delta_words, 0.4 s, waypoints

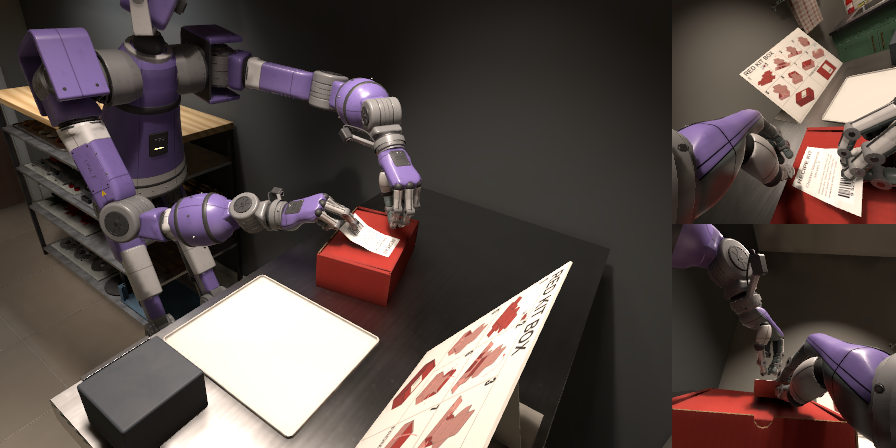R 56 449 771, 90 42 -5, 36 -81 -46, 0, tips 14 41 124, 23 50 125, 6 55 125, -10 44 56. L 142 423 757, 6 98 -16, -35 17 92, 8, tips 15 -35 124, 24 -58 125, 6 -58 125, -10 -40 66. Base. Camera 558, 3 50 86, 100 -5 0

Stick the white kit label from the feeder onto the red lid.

R down 1t502507498i499494498m500498499r500500500 L left 1 down 23 near 29 tipaway 2 cw 4 tipleft 1 close 1t500500500i500500500m500500500r500500500 B500500500
